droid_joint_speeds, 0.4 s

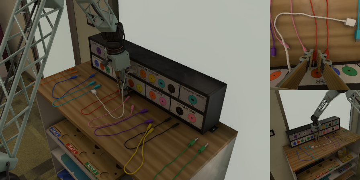R joints 65 39 100 -9 37 46, 345 -754 36, -5 -11 -99, 97 -25 -2, 13. Torso joints 48. Base. Camera -547 -4 817, 61 -57 -56, -69 -73 0

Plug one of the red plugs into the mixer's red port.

[-0.20, -0.10, -0.25, -0.31, 0.60, 0.02, 1.00, 0.000, 0.000, 0.000, 0.000]
